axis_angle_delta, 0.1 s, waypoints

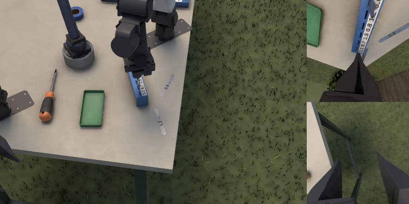R 346 -349 115, 36 35 -87, 65 -76 -4, 75. L 242 76 100, 24 -8 -97, 33 94 0, 0. Camera 898 -306 970, -50 34 -80, 55 83 0

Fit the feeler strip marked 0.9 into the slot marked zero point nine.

left position: 0.0 0.0 0.0; rotation: -0.25 -0.96 0.09 0.5; gripper: 0.0
